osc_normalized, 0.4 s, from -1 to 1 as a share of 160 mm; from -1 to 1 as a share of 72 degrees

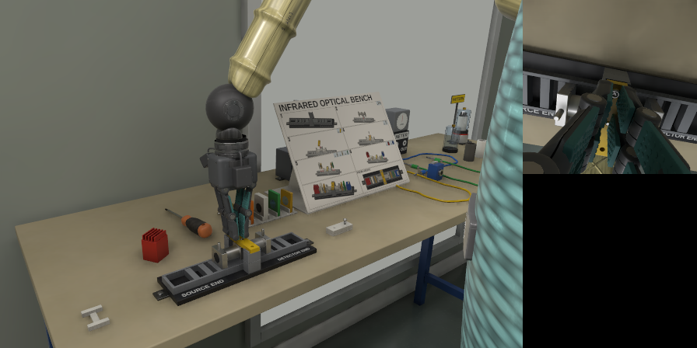R 589 -333 79, -5 4 -100, -55 -83 0, 8. Camera 213 300 433, 43 -85 -32, -89 -45 0

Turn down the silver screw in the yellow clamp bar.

[0.066, 0.040, 0.000, -0.002, 0.004, -0.642, 0.89]
